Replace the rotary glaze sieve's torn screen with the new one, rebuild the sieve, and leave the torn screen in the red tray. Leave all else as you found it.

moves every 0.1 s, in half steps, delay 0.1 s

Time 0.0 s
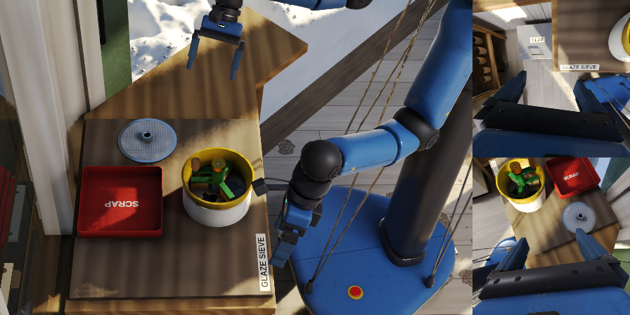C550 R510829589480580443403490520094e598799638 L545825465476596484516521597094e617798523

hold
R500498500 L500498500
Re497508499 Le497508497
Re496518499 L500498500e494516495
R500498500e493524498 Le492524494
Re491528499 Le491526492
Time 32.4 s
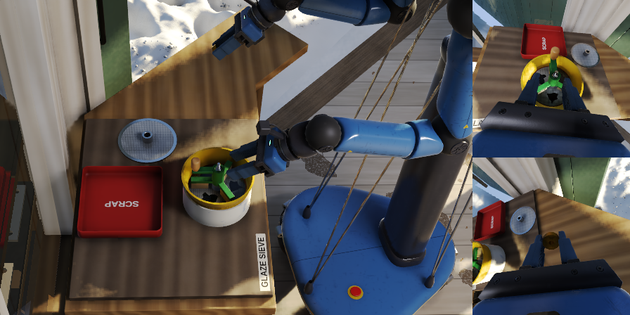C550 R513836619428568486501522598031e631816646 L522837526421560510513501599046e645818538

R498502534496510508500
hold
R500502500
hold
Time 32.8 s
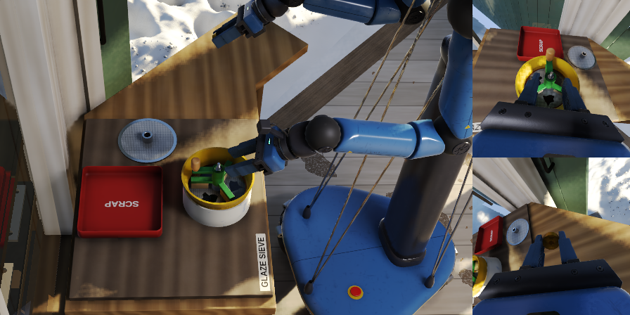C550 R513837628422562489507526596031e637814644 L522837527420559511514500599046e646818538

hold
hold
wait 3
R500500500
hold
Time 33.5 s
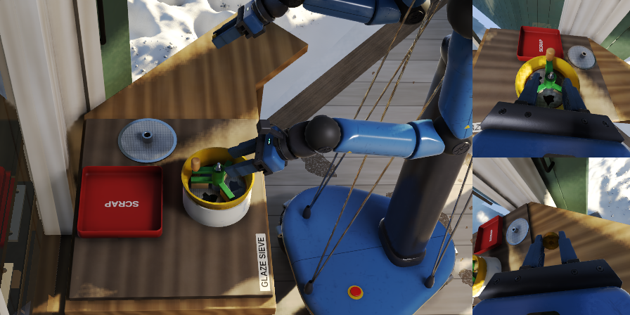C550 R513837628422562489507526596031e637814644 L522837527420559511514500599046e645818538

R500500500
hold
L498502501
L488516502
L476530503
L470536503500498500500
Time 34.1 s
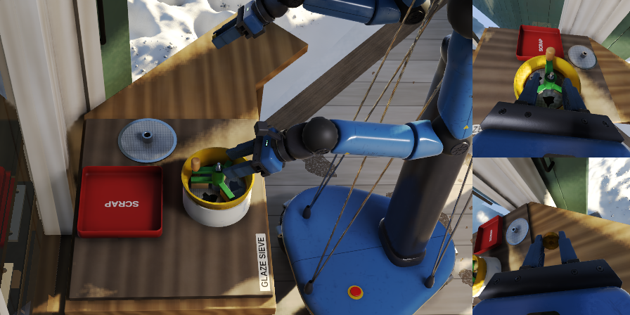C550 R513837628422562489507526596031e637814644 L520840528420559511514500599046e645818538

L470538503
L474536504
L478530503
L488516502
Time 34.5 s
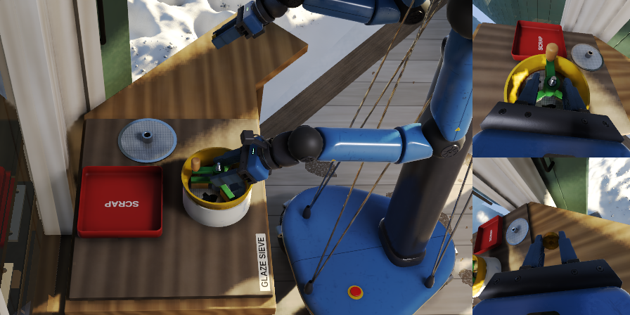C550 R513837628422562489507526596031e637814644 L513848528420559510513500599046e640818536

L496504501
hold
hold
L500498500500500500460
L500498500500500500460
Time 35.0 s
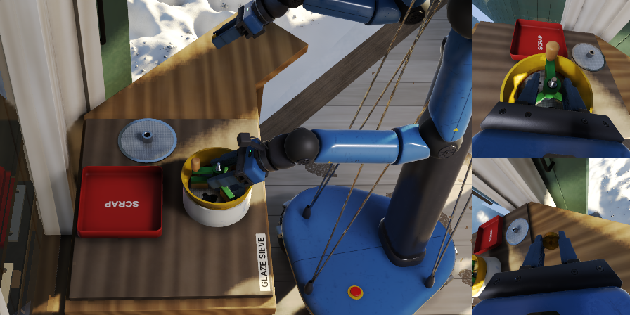C550 R513837628422562489507526596031e637814644 L512850529420559510513500599046e638819536

L500500500500500500460
L500500500500500500463
hold
hold
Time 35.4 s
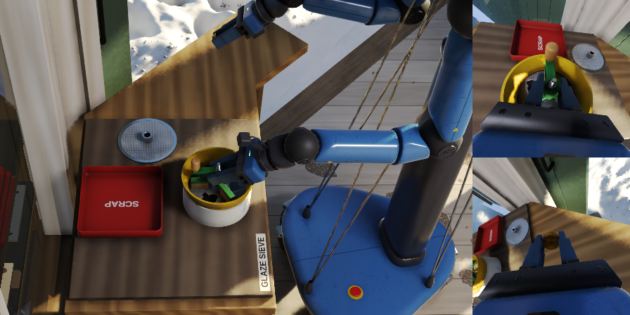C550 R513837628422562489507526596031e637814644 L512849529420558510513500599026e638819536

L502498499
L502470499
L500434500
L500406500
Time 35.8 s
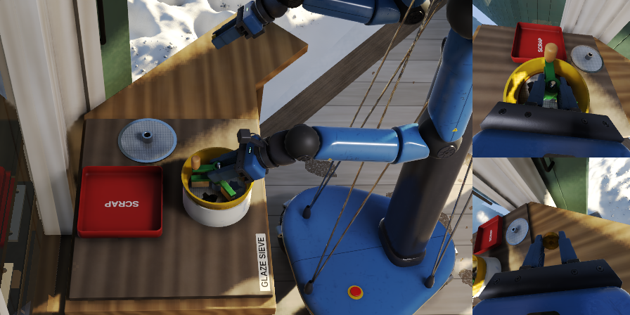C550 R513837628422562489507526596031e637814644 L512844529420559510513500599027e638819536

L502400506500502500500
L504418532500508500500
L504444561500516500500
L506476588500524500500
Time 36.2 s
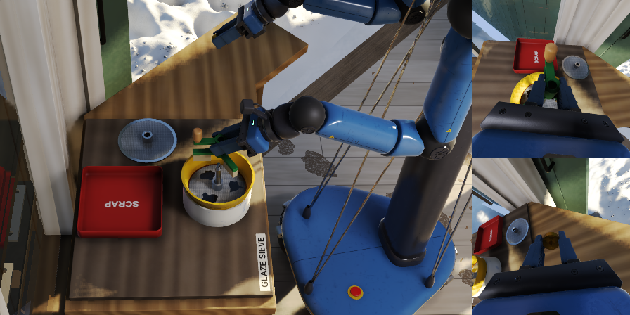C550 R513837628422562489507526596031e637814644 L513826533421559514517500599027e634819535

L508500602501528502500
L510516606501528502500
L512526605502528499500
L513536603502528499500
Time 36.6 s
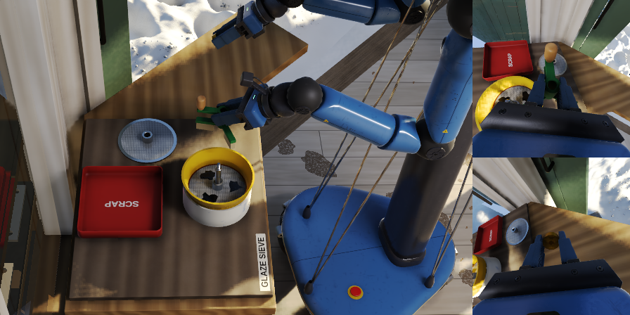C550 R513837628422562489507526596031e637814644 L514826556425559529536500593027e634819535

L510546595501526502500
L508566573500520500500
L506584548502512499500
L503596524502506499500
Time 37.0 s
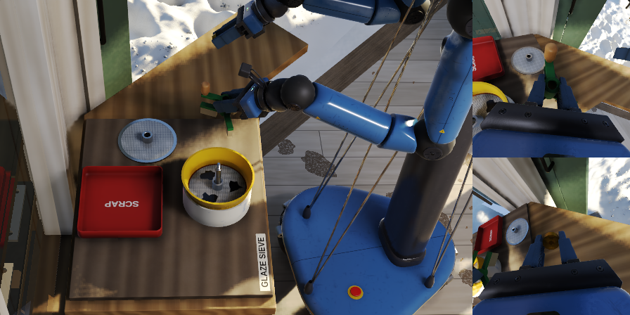C550 R513837628422562489507526596031e637814644 L516838574431559542552500586027e634819535

L502596506500502500500
L501576497
L501552497
L501538497
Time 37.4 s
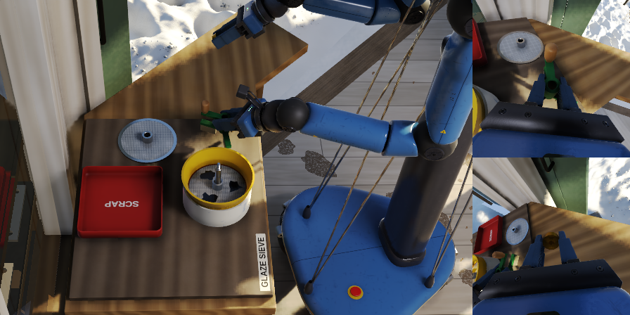C550 R513837628422562489507526596031e637814644 L517857576432559543553500585027e635819534

L502528499
L502514499
hold
L502504499
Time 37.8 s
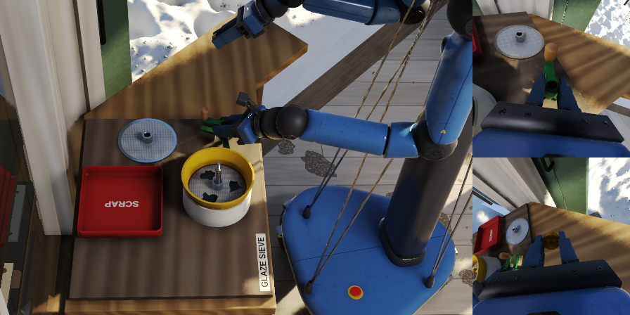C550 R513837628422562489507526596031e637814644 L517861576431558543553500585027e635819534

hold
L500500500500500500500
hold
hold
hold
L500500500500500500516
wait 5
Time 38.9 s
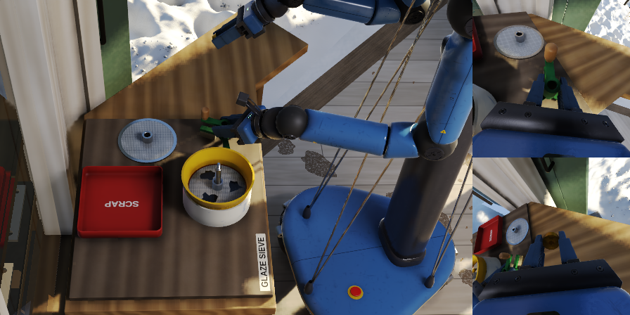C550 R513837628422562489507526596031e637814644 L517861576431558543553500585037e635819534

L502498499
L516478491
L531454480499500498500
L536436462501496497500
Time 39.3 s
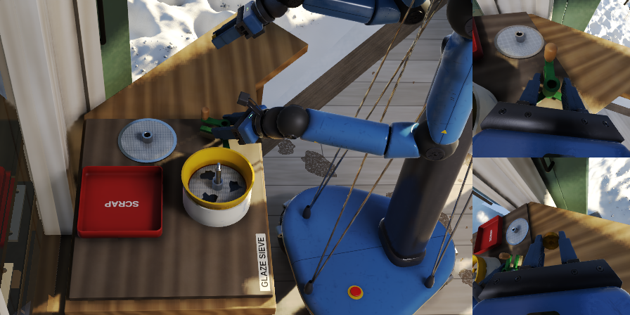C550 R513837628422562489507526596031e637814644 L518859575431558543553500585043e637819534

L532430446504490499500
L517432432508484498500
L500438418511480495500
L493444410511476495500
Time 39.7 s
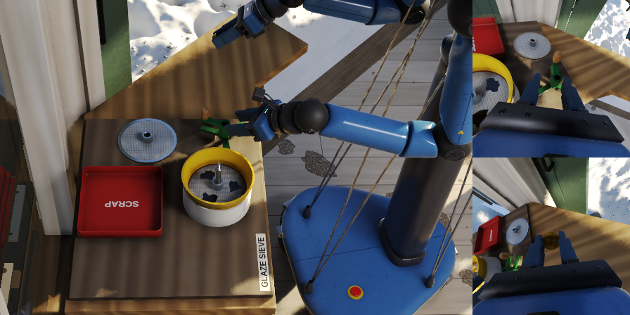C550 R513837628422562489507526596031e637814644 L524845564429558540547496588043e645818534

L492450406511474495500
L493462402513472494500
L492476398513472496500
L493494395513470496500
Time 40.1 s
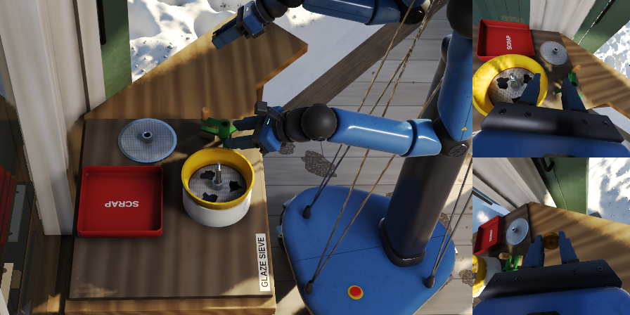C550 R513837628422562489507526596031e637814644 L523834543425558531529486595043e644818537

L492512394515470493500
L493526395513472494500
L494536399511472495500
L495534416511476495500
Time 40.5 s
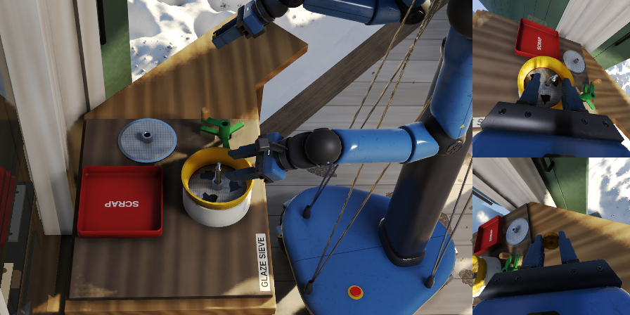C550 R513837628422562489507526596031e637814644 L522836520422558521508475597043e640818538

L497526436509482495500
L497516463503488497500
hold
hold
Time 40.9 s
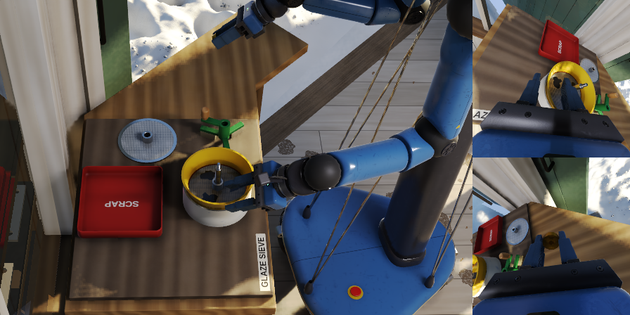C550 R513837628422562489507526596031e637814644 L521841506421560514493469595043e636819537

hold
hold
hold
L492512502500500500485
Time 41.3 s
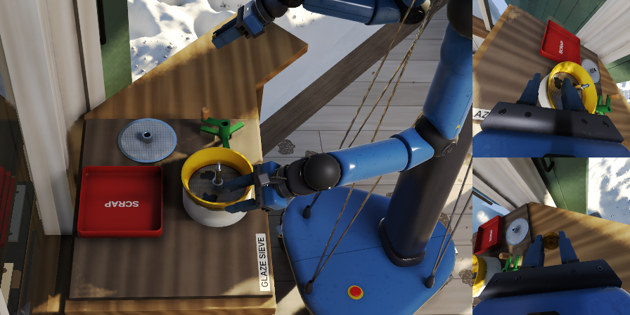C550 R513837628422562489507526596031e637814644 L521842506421560513493469595043e636819537

L483526507
L478532511
L478532509
L481528508501502502500
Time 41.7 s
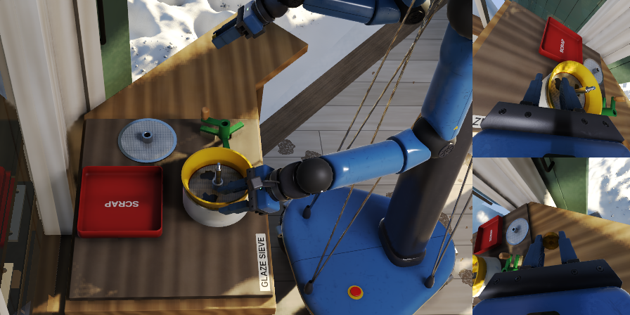C550 R513837628422562489507526596031e637814644 L517847507421560513493469595029e635819536

L485524507
L491514505500500500500
hold
hold
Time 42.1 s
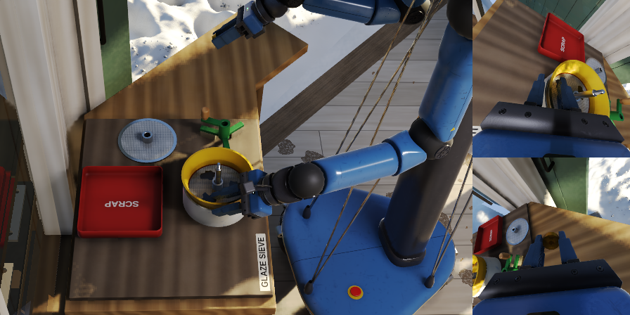C550 R513837628422562489507526596031e637814644 L514852509421560514493469595028e633819535

hold
hold
L500500500500500500472
hold
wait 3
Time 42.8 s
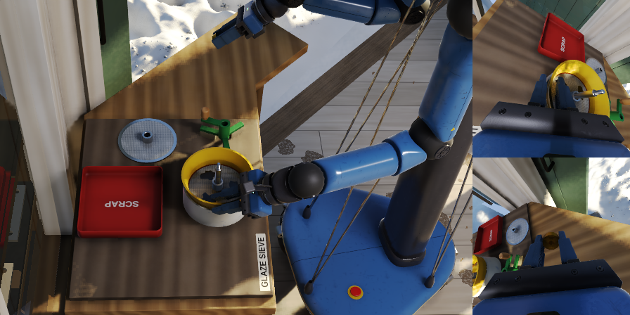C550 R513837628422562489507526596031e637814644 L514852509421560514493469595014e633819535

hold
L502492499
L501462497
L500428494
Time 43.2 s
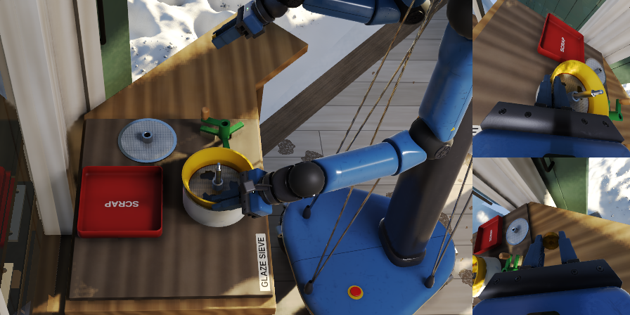C550 R513837628422562489507526596031e637814644 L514850509421560514493469595008e633819535

L501410475500496500500
L500408454500490500500
L498418434500486500500
L498434419500484500500
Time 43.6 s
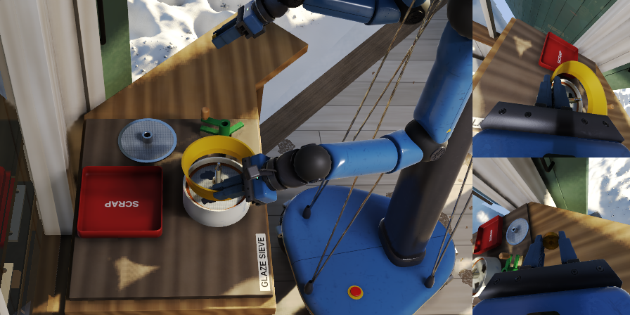C550 R513837628422562489507526596031e637814644 L514831501420560510489469595008e629819533

L498468404500480500500
L497502396501478502500
L499538402501478502500
L500564412500480500500
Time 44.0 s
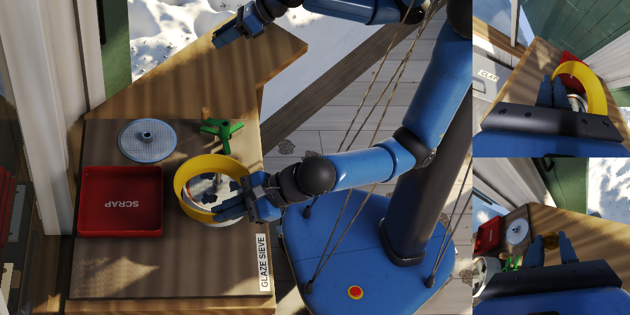C550 R513837628422562489507526596031e637814644 L514827480420559498475469592008e622818527

L499578423500484500500
L501584435500486500500
L500594460500490500500
L501598483
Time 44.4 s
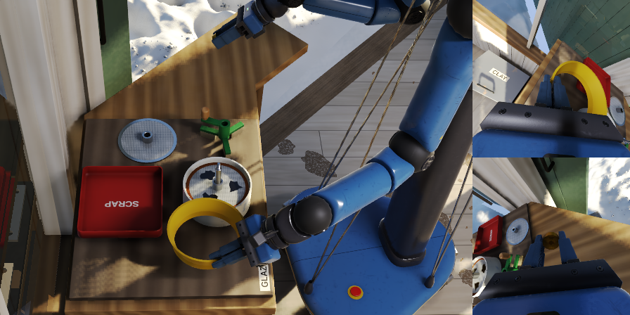C550 R513837628422562489507526596031e637814644 L514844464420559489464469588008e620817524

L501582497
L501560502
L501542504
L501528502
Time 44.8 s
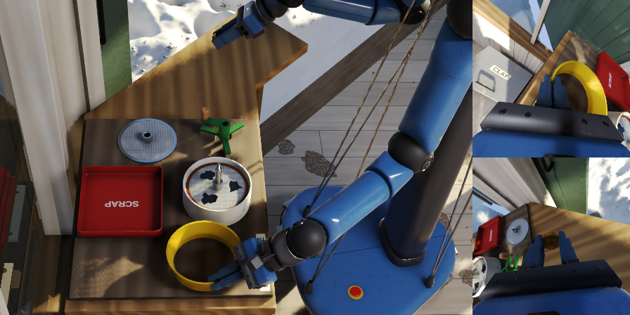C550 R513837628422562489507526596031e637814644 L514861463420559488464469588008e619817523

L503514501
hold
L501502502
hold
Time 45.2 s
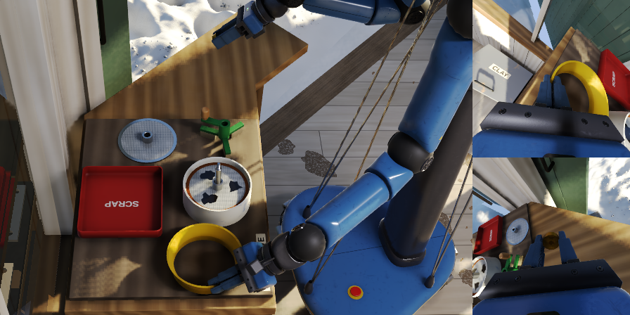C550 R513837628422562489507526596031e637814644 L514863463420560488464469588008e619817523

L500500500500500500534
hold
hold
hold
hold
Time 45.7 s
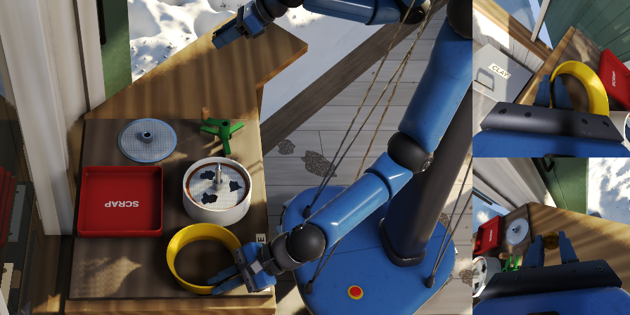C550 R513837628422562489507526596031e637814644 L514864463421560489464468588019e619817523

hold
L504494501
L521470500
L537448505498502501500
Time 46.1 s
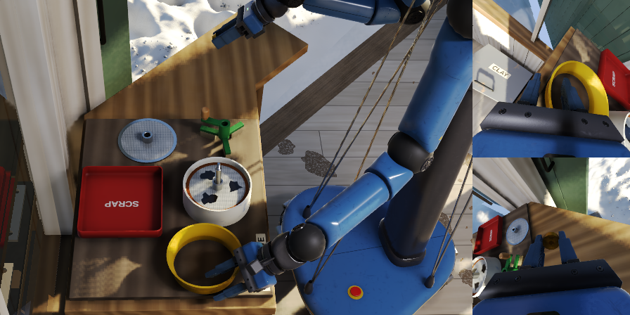C550 R513837628422562489507526596031e637814644 L514863463421560488464468588042e619817523

L536448537494510500500
L527460573489518499500
L515474596487524498500
L507484605485526498500
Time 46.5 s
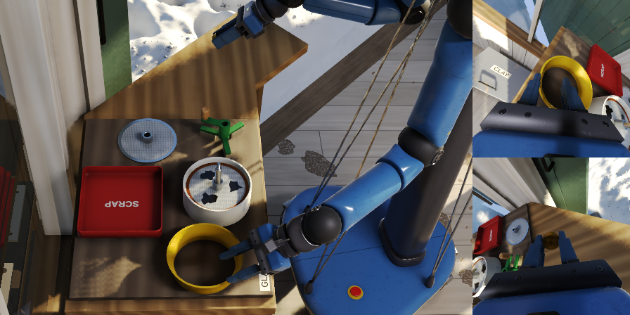C550 R513837628422562489507526596031e637814644 L521853471420559491470473591042e627818530

L503486606485528498500
L503486606485528498500
L503488606485528498500
L506488607487528500500
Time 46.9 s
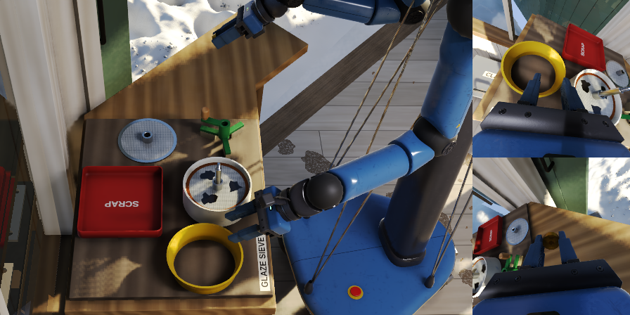C550 R513837628422562489507526596031e637814644 L523850495420560500489485598042e636819538

L506486607487528500500
L507488603485526498500
L505490584487522500500
L502492562494516500500
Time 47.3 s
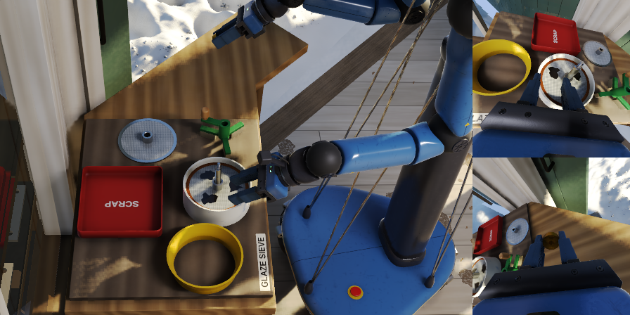C550 R513837628422562489507526596031e637814644 L524847518422562509509496600042e645818540

L500496534497508499500
hold
L500500500500502500500
hold
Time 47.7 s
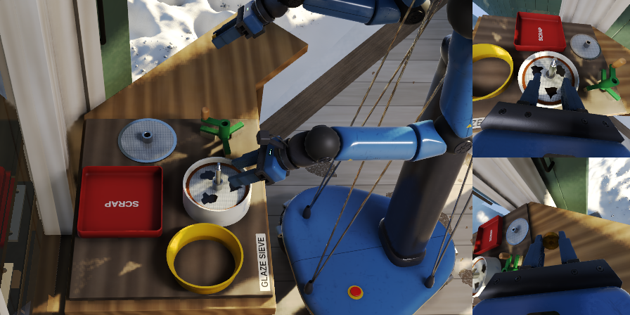C550 R513837628422562489507526596031e637814644 L524846527423563513516500599042e646818539

hold
L486514502
L472528504
L466534504
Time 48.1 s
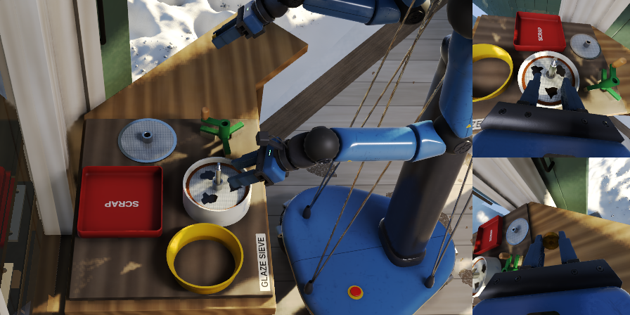C550 R513837628422562489507526596031e637814644 L523847527423563513517500599042e645818538

L466536504
L468534506
L475526506500498500500
L486516502
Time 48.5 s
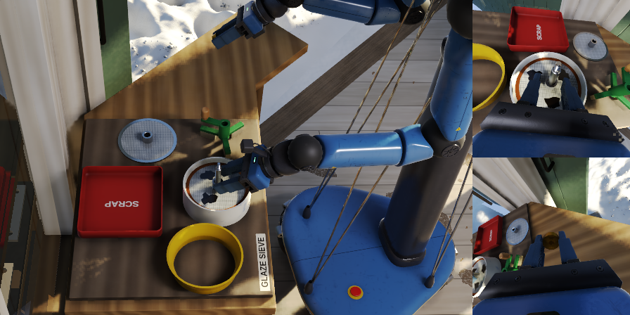C550 R513837628422562489507526596031e637814644 L515855528423563513517500599042e639818536

L496504501
hold
hold
L502500499500500500460
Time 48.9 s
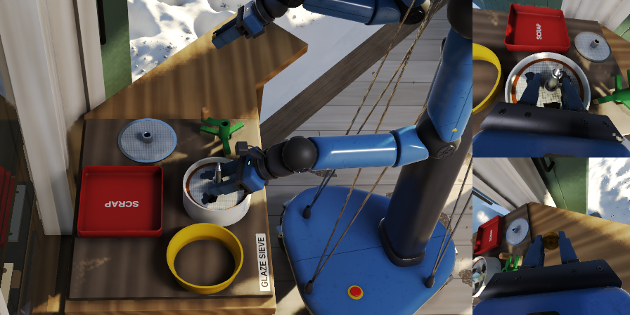C550 R513837628422562489507526596031e637814644 L514857528423563513516500599042e637819536

L500500500500500500460
L500500500500500500460
L500498500500500500461
hold
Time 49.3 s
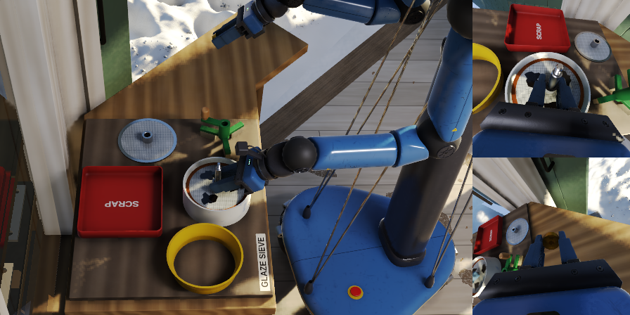C550 R513837628422562489507526596031e637814644 L514857528423563513516500599024e637819536

hold
L500494500
L500464500
L500428500
L502406499
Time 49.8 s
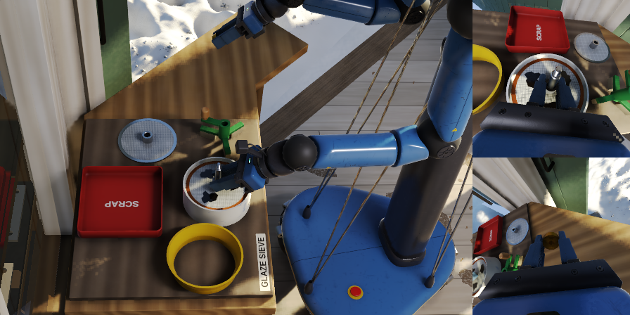C550 R513837628422562489507526596031e637814644 L514854528423563513516500599023e637819536

L498400501
L480406498
L459422496
L429458493
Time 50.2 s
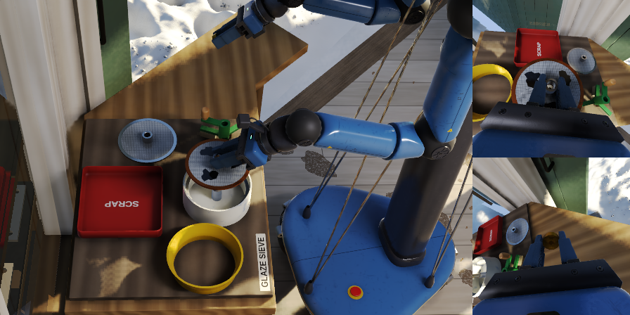C550 R513837628422562489507526596031e637814644 L512833528423563513516500599023e632819535

L403494490
L394514489
L396522488
L400530489
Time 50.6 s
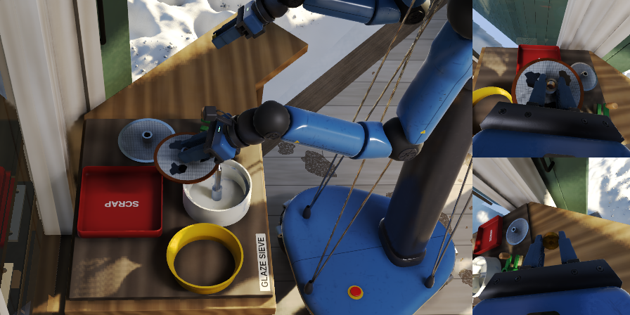C550 R513837628422562489507526596031e637814644 L493829526424563513516500599023e613817532

L405536490501498502500
L405540492
L407544491
L417558490498498501500
